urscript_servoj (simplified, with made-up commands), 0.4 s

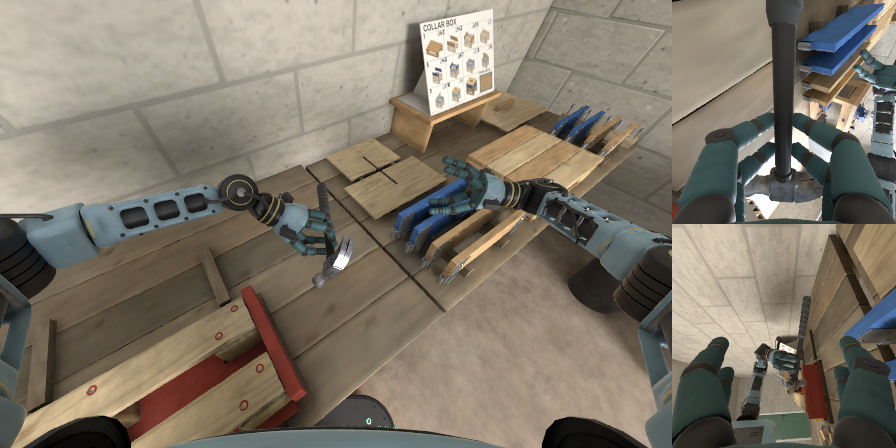R joints 67 50 -88 46 0 81 -110, 583 -259 184, 21 98 -5, -3 -4 -100, 112, tips 19 -66 131, 19 66 131, -19 66 131, -19 -66 131. L joints 78 47 -93 103 -63 44 -42, 458 19 133, -2 -75 -66, 21 -65 73, 13, tips 19 14 130, 19 -15 131, -19 -15 131, -19 14 130. Torso joints 709. Base. Head 0 50. Camera 132 -1 592, 63 0 -77, 0 -100 0
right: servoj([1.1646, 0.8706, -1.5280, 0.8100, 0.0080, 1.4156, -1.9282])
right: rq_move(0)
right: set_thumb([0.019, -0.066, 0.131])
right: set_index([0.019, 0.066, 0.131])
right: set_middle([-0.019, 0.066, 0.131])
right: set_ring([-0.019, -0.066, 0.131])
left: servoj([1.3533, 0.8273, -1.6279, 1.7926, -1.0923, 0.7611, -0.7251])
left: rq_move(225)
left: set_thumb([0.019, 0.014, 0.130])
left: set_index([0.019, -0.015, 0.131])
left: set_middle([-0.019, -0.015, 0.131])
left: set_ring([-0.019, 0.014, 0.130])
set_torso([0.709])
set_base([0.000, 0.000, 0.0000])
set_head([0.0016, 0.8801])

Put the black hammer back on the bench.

right: servoj([1.1642, 0.8726, -1.5280, 0.8133, 0.0081, 1.4147, -1.9289])
right: set_thumb([0.019, -0.065, 0.131])
right: set_ring([-0.019, -0.066, 0.132])
left: servoj([1.5518, 0.7002, -1.7803, 1.7476, -1.3269, 0.8792, -0.2958])
left: rq_move(255)
left: set_thumb([0.019, -0.008, 0.119])
left: set_index([0.019, 0.022, 0.106])
left: set_middle([-0.019, 0.021, 0.107])
left: set_ring([-0.019, -0.019, 0.109])
set_base([0.000, 0.000, -0.0003])
set_head([0.0004, 0.8805])
